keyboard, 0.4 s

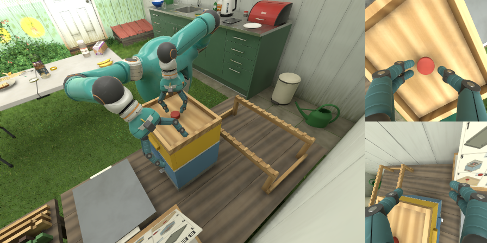R -65 398 295, 58 79 -19, -65 32 -69, 95, tips 0 -57 146, 12 55 147, -12 55 146. L -75 460 549, 0 99 -15, -100 0 0, 48, tips 0 32 146, 12 -31 147, -12 -33 146. Base. Camera 1528, -6 70 71, 100 8 0

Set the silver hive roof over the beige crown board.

L> r18
